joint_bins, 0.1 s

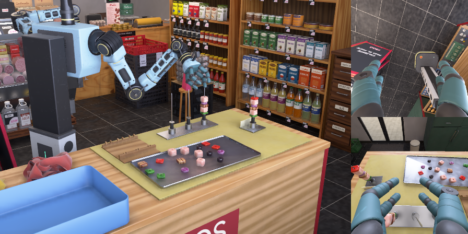R joints 23 1 42 121 -59 -100 123, 281 -600 250, -24 -72 -65, -95 32 0, 40, tips 19 -28 131, 19 28 131, -19 27 131, -19 -28 131. L joints 123 75 -111 111 102 -98 126, 418 341 303, 0 0 -100, 0 -100 0, 112, tips 19 66 131, 19 -66 131, -19 -66 131, -19 66 131. Torso joints 822. Base. Camera -1313 -1493 751, 79 51 -34, 55 -84 0

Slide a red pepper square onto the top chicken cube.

121 126 139 133 132 131 128 90 128 128 128 128 128 128 128 128 128 128 128 128 128 128 128 128 128 128 128 255 128 128 128 128 128 128 128 128 128 128 128 128 128 128 128 128
